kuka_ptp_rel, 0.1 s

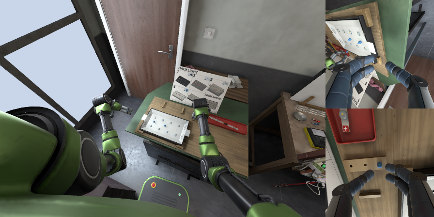R joints -17 23 74 -16 -60 -154, 656 -69 908, 0 0 -100, -100 9 0, 22, tips 0 -20 146, 12 19 146, -12 19 146. L joints 38 9 98 15 -86 -131, 512 406 958, 29 -63 -72, 33 77 -54, 22, tips 0 20 145, 12 -19 147, -12 -19 147. Torso joints 714. Base. Camera 104 23 1710, 55 17 -82, 29 -96 0

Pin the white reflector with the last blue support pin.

R: PTP_REL {A1 0.05, A2 0.03, A3 -0.70, A4 -0.06, A5 0.65, A6 0.16}
R: GRIP(22.4)
L: GRIP(21.6)
